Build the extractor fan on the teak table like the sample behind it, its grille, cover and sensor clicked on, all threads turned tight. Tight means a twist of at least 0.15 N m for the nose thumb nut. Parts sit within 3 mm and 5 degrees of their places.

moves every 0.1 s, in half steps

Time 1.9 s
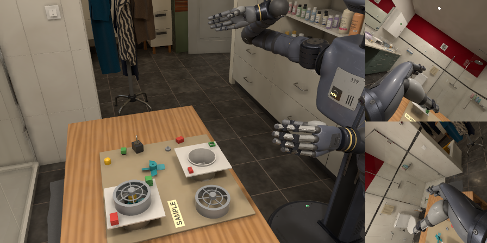C531 R535569555416507446450529582096t515488623i521606624m504606625r487607622l472604602e580604623 L562602418411503545543536583096t515512623i521394624m504394625r487393622l472396602e653681425

hold
Rm500498500
Ri498500500m500481499r500489501l500498501
Ri496500500m500456485r500458494l502476507
Ri495500500m502444462r502436467l506446496
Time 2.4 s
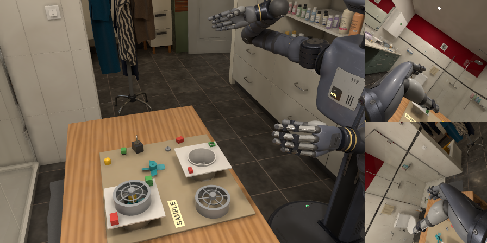C531 R535569555416507446450529582087t515488623i518605624m504574618r487579621l473591608e580604623 L562602418411503545543536583096t515512623i521394624m504394625r487393622l472396602e653681425

Rm502457456r503448447l507438468
Ri498500500m502481468r502476454l504461454
Rm501495486r501496475l502487462
Rm500499494r500500493l500501483
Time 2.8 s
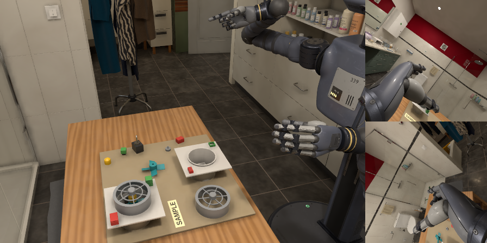C531 R535569555416507446450529582071t515488623i516605624m506543579r490540569l478539563e580604623 L562602418411503545543536583096t515512623i521394624m504394625r487393622l472396602e653681425

Rm500500495
Rr500500498l501500498 Lt507496501i500497499m500499500
Lt537474501i501491496m500491499r500496499
Lt558443487i503475486m500478495r499487495l497496497
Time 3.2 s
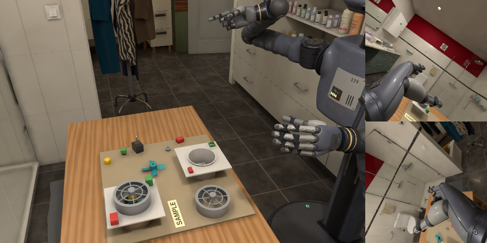C531 R535569555416507446450529582072t515488623i516605624m506544574r490540566l479539560e580604623 L562602418411503545543536583096t537500625i522390622m504389625r487391621l472396602e653681425

Lt551417467i505469479m500461482r497472485l494491493
Lt512411453i505470475m500464479r495469480l490484486
Lt487436463m501480487l491484485
Lt480467480i501496496m501493493r498491492l494492492
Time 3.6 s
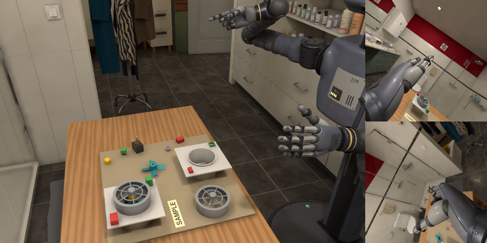C531 R535569555416507446450529582072t515488623i516605624m506544574r490540566l479539560e580604623 L562602418411503545543536583040t571409582i526360601m504351606r483360603l464384593e653681425

Lt489490495i499502502m500501500l497497497
Lt495506506i493525519m499525515r500510508l499501500
Lt492521511i490559528m499572516r503552520l502523512
Lt482535511i492580521m501599482r506591498l510563506
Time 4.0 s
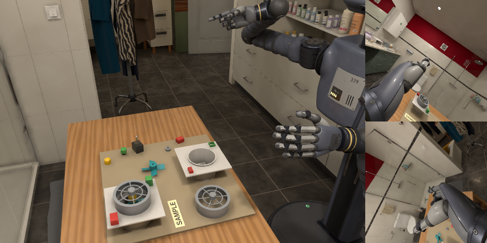C531 R535569555416507446450529582072t515488623i516605624m506544574r490540566l479539560e580604623 L562602418411503545543536583000t554411586i518396625m503399625r484389618l463395601e653681425

Lt470544500i497566507m503578455r507587459l515575477
Lt472537494i500536498m502536454r504550450l512553456
Lr502513467
Lt491509496i500503499l503502484
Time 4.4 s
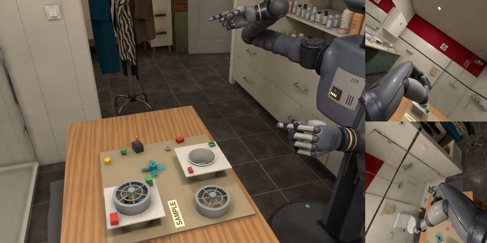C531 R535569555416507446450529582072t515488623i516605624m506544574r490540566l479539560e580604623 L562602418411503545543536583000t525453583i516446626m506456575r490460571l477461562e653681425

Lt496503497i501503499m500500498r500500494l501500495
Lt497502498r500500496
L496504506495504498500i501503499
L486508516489508493500i500504499e498494488
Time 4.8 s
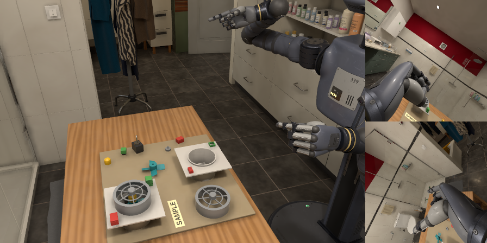C531 R535569555416507446450529582072t515488623i516605624m506544574r490540566l479539560e580604623 L561603419412506546545537581000t521455580i517450625m506456574r490460566l478461560e653681424

L479514525483512489500i500503499e491492486
L474522533476516487500e492488477
L471528538469522486500e494484466
L471534542462528484500e493478458
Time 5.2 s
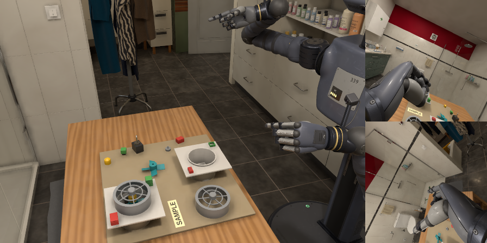C531 R535569555416507446450529582072t515488623i516605624m506544574r490540566l479539560e580605623 L555609427420524555560547565000t521456580i518454624m506456574r490460566l478461560e651678419

L472542546457532481500e492474454
L476548547453534481500e493470451
L482554545449538482500e494464449
L488558538448542485500e495460446
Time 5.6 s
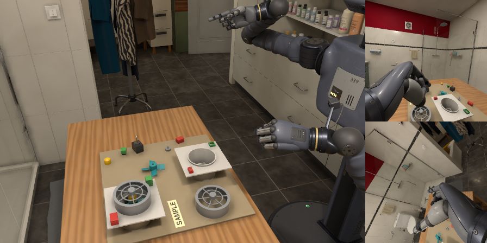C531 R535569555416507446450529582072t515488623i516605624m506544574r490540566l479539560e580604623 L551621438442556559579555526000t521456580i518454624m506456574r490460566l478461560e649672409

L498560529449546489500e497458446
L507560519450548490500e499454445
L513556508453550494500e502450446
L519550495458550496500e505450449
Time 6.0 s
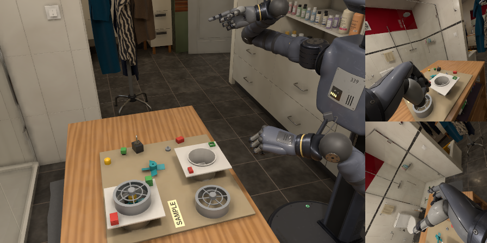C531 R535569555416507446450529582072t515488623i516605624m506544574r490540566l479539560e580604623 L554635441466579551582551475000t521456580i518454624m506456574r490460566l478461560e649662397

L522542486464548500500e506450453
L524534479469546503500e510450456
L526526472474542505500e511450460
L525518468481538507500e513454466
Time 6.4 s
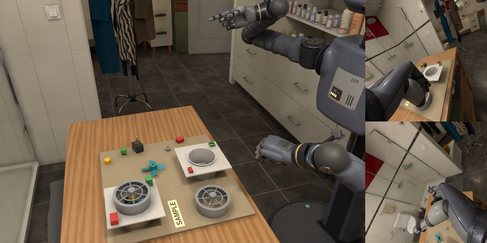C531 R535569555416507446450529582072t515488623i516605624m506544574r490540566l479539560e580604623 L560643435479589541566544439000t521456580i518454624m506456574r490460566l478461560e651651387

L524512466486534509500e515460471
L521506465491530512500e515464476
L518500468495524510500e513466478
L515496471497518510500e513472483
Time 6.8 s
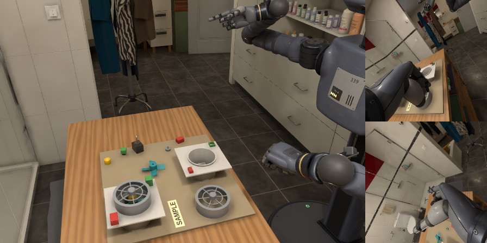C531 R535569555416507446450529582072t515488623i516605624m506544574r490540566l479539560e580604623 L564644428480589540548544425000t521456580i518454624m506456574r490460566l478461560e654643381

L513496476497514510500e508476487
L508496482498512507500e505484492
L504498488e502490495
L502500495501502502500e501496497
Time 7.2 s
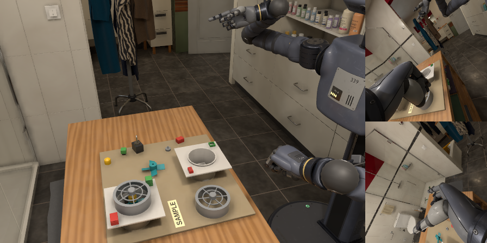C531 R535569555416507446450529582072t515488623i516605624m506544574r490540566l479539560e580604623 L566643424479589541541546421000t521456580i518454624m506456574r490460566l478461560e656639379

hold
L500500500
hold
Rt500501500i500499500
R497506499501496497500t500509501i499491501
R492516495504490494500t500511501i499489501 L501500502498502501500
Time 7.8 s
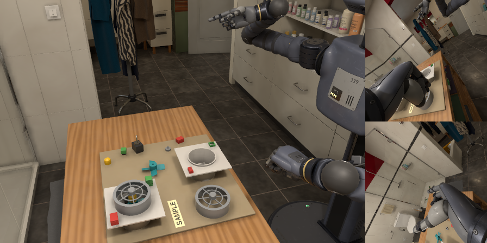C531 R535569555416507446450529581070t515489623i516604624m506544574r490540566l479539560e581605624 L566643424479589541541546421000t521456580i518454624m506456574r490460566l478461560e656639379

R484526491509482488500t500509501i500494501
R477536489514476484500t500519502i501482502m500500498r500501498l500500498
R476542487515474484500t500505500i500494500m501500500r500501500l500500499 L500500500
R476544485515472484500t500514501i500485501m500500499r500500499
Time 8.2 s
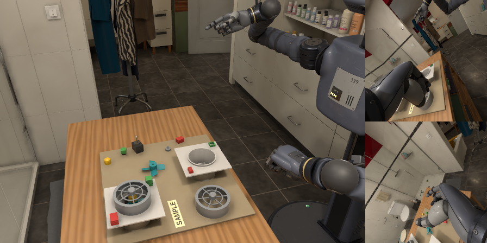C531 R530578552428521434440528575042t515507625i516585626m506544573r490540565l479539559e590604630 L566643424479589540540546420000t521456580i518454624m506456574r490460566l478461560e656639379

R474544486515470484500t502533494i502469494m500500498r500500498l500501498
R474544486518470485500t500497499i500504499m500500501r500500501l500500501
R474544486519472487500
R471544485519472489500m500500502r500500502
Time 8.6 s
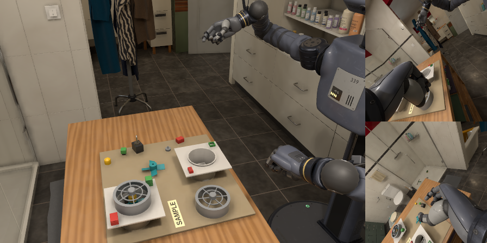C531 R525588548447538424428527563034t516513625i515582626m506543574r490540566l479539559e597603633 L566643424479589540540546420000t521456580i518454624m506456574r490460566l478461560e656639379

R470544483521472488500
R472546482521472488500i500502500
R474544482520472491500
R474544482521472493500
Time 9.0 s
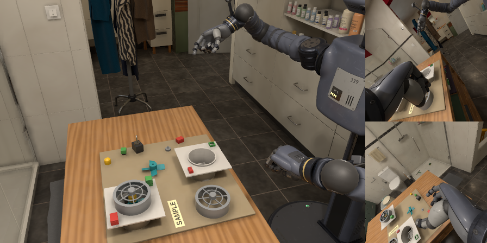C531 R520599544468554422417525550047t515504624i515590625m506544574r490540566l479539560e592605631 L566643424479589540540546420000t521456580i518454624m506456574r490460566l478461560e656639379

R472544482523472494500
R472546482523472494500
R474546480522472496500
R474544480523472498500
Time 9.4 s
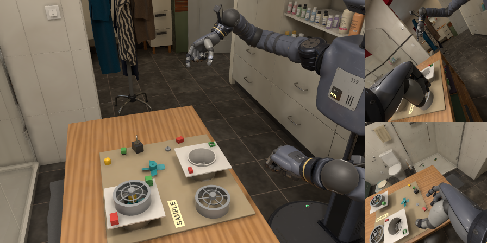C531 R515608541486566426410522537048t515504624i515590625m506544574r490540566l479539560e584610626 L566643424479589540540546420000t521456580i518454624m506456574r490460566l478461560e656639379

R474544482523472498500
R474544482523472500500e466514472
R475544479524472502500
R475544479522472503500
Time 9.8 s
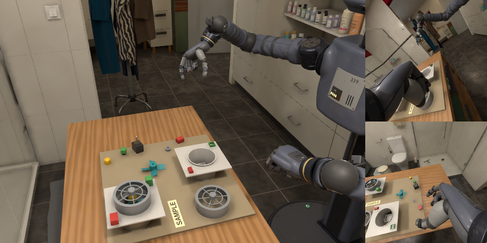C531 R509620537503580440403518518048t515504624i515590625m506544574r490540566l479539560e576614619 L566643424479589540540546420000t521456580i518454624m506456574r490460566l478461560e656639379

R475546479522472503500
R475546479523472504500
R475544479522472507500
R475546479522472509500
